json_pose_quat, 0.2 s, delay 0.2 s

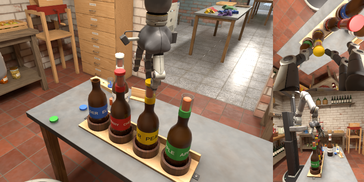R 457 -392 323, 1 1 -100, 63 77 2, 37, tips 0 -30 175, 30 99 175, 0 30 177, -30 94 176. Camera -15 -685 612, 68 51 -52, 61 -79 3
{"arm": {"position": [0.457, -0.392, 0.323], "rotation": [0.004, 0.337, 0.941, 0.008], "gripper": 0.037, "thumb": [0.000, -0.030, 0.175], "index": [0.030, 0.099, 0.175], "middle": [0.000, 0.030, 0.177], "ring": [-0.030, 0.094, 0.176]}}

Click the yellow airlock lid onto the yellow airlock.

{"arm": {"position": [0.459, -0.390, 0.345], "rotation": [0.004, 0.337, 0.941, 0.007], "gripper": 0.054, "thumb": [0.000, -0.041, 0.175], "index": [0.030, 0.114, 0.166], "middle": [0.000, 0.038, 0.177], "ring": [-0.030, 0.111, 0.167]}}
